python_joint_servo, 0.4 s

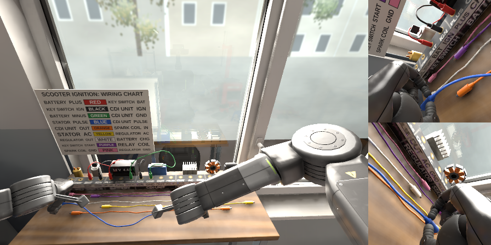R joints 106 15 -118 113 -123 93 -83, 448 -93 47, 0 -43 -90, 100 -6 3, 1, tips 18 34 106, 19 57 108, 6 45 64, -10 42 57, -22 42 52. L joints 107 73 -117 118 -140 71 -125, 466 420 63, -1 41 -91, -100 -9 -3, 2, tips 17 -34 106, 18 -57 108, 6 -45 64, -10 -43 57, -21 -41 52. Torso joints 273. Base. Camera 113 1 546, 90 -3 -43, -3 -100 0
right.servo_j([1.845, 0.260, -2.051, 1.965, -2.140, 1.630, -1.454])
right.gripper.move(0.001)
right.move_thumb(0.018, 0.034, 0.106)
right.move_index(0.019, 0.057, 0.108)
right.move_middle(0.006, 0.045, 0.064)
right.move_ring(-0.010, 0.042, 0.057)
right.move_little(-0.022, 0.042, 0.052)
left.servo_j([1.861, 1.279, -2.036, 2.056, -2.438, 1.236, -2.181])
left.gripper.move(0.002)
left.move_thumb(0.017, -0.034, 0.106)
left.move_index(0.018, -0.057, 0.108)
left.move_middle(0.006, -0.045, 0.064)
left.move_ring(-0.010, -0.043, 0.057)
left.move_little(-0.021, -0.041, 0.052)
torso.move(0.273)
base.move(0.000, 0.000, 0.000)

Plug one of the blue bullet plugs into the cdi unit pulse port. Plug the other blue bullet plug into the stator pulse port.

right.servo_j([1.914, 0.413, -2.012, 1.952, -2.040, 1.647, -1.473])
right.gripper.move(0.000)
right.move_thumb(0.018, 0.038, 0.105)
right.move_index(0.019, 0.053, 0.106)
right.move_middle(0.006, 0.045, 0.065)
right.move_ring(-0.010, 0.043, 0.057)
right.move_little(-0.021, 0.042, 0.053)
left.servo_j([1.894, 0.958, -1.930, 2.002, -2.196, 1.571, -1.829])
left.gripper.move(0.000)
left.move_thumb(0.018, -0.039, 0.103)
left.move_index(0.020, -0.052, 0.105)
left.move_little(-0.021, -0.042, 0.052)
torso.move(0.274)
